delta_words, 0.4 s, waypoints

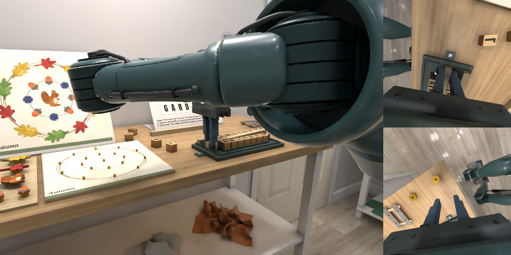R 381 142 776, 1 100 1, 23 1 -97, 32. L 56 200 645, 5 100 0, -52 3 85, 14. Base. Camera 234, 0 25 97, 100 -2 0

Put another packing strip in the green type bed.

R right 0 tipaway 0 L right 3 down 4 near 1 tipleft 3 close 14 B500500500
